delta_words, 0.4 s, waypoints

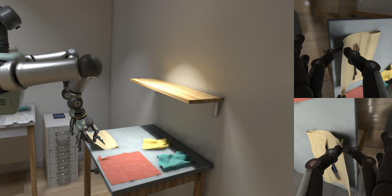R -267 500 1070, 34 93 15, -84 37 -40, 0, tips 0 -10 146, 23 78 145, 0 7 148, -23 78 145. L -370 499 1261, 35 93 16, 84 -38 40, 0, tips 0 10 146, 23 -78 145, 0 -6 149, -23 -78 145. Base. Camera 560, 2 22 98, 100 -7 0

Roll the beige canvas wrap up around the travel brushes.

R right 15 up 15 away 5 tipnear 2 tipleft 4t500528483i500500500m500460470r500501500 L right 15 up 15 away 5 tipnear 2 tipleft 4t500472483i500500500m500541469r500500500 B501499500
